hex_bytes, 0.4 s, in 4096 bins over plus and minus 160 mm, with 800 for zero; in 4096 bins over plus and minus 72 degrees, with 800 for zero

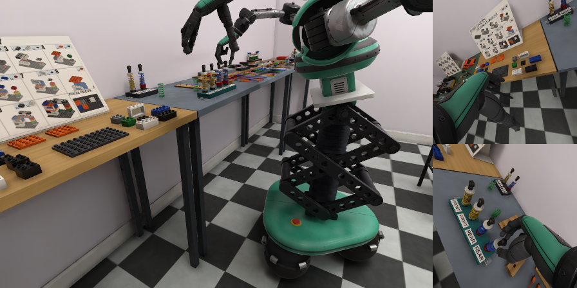R 44 107 1229, 1 100 1, -100 1 -1, 25, tips 15 26 125, 24 67 126, 6 67 125, -10 40 65, -21 39 58. L -12 21 633, 1 100 0, 100 -1 -10, 96, tips 15 12 123, 21 -106 124, 4 -106 125, -13 -107 122, -28 -104 102. Base. Camera 1042, -1 41 91, 100 3 0

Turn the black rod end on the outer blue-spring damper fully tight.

7F87DE7FB7FF7FE378BC18008008008008008008008008008008008007F9802811800800800800800800000800800800800800800800800800800800800800800800800800800
